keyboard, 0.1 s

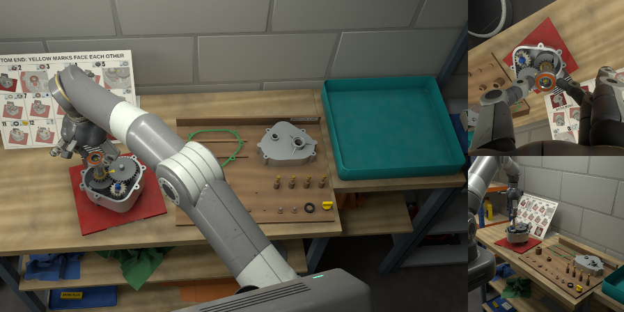R -319 1219 779, 0 100 0, -93 0 37, 40, tips 0 -34 175, 30 105 172, 0 30 177, -30 95 176. Base. Camera 1441, 4 84 54, 100 -4 0

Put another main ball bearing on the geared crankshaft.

> f9 x15
